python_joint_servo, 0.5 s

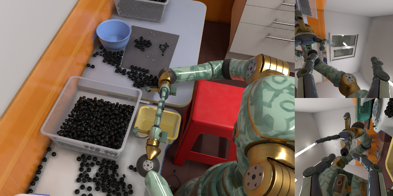R joints 20 46 -24 106 -29 65 -90, 342 -90 873, -6 96 26, -4 25 -97, 26, tips 0 -19 96, 0 18 97. L joints 31 31 -41 115 142 -38 93, 341 -43 922, 0 -93 37, 0 37 93, 83, tips 0 50 96, 0 -49 97. Torso joints 251. Camera 290 451 1604, 11 -60 -79, -97 -22 3
right.servo_j([0.345, 0.808, -0.416, 1.851, -0.507, 1.143, -1.579])
right.gripper.move(0.026)
right.move_thumb(0.000, -0.019, 0.096)
right.move_index(0.000, 0.018, 0.097)
left.servo_j([0.541, 0.544, -0.709, 2.014, 2.471, -0.659, 1.619])
left.gripper.move(0.083)
left.move_thumb(0.000, 0.050, 0.096)
left.move_index(0.000, -0.049, 0.097)
torso.move(0.251)

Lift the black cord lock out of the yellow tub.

right.servo_j([0.349, 0.799, -0.426, 1.866, -0.518, 1.122, -1.573])
left.move_thumb(0.000, 0.049, 0.096)
left.move_index(0.000, -0.050, 0.097)
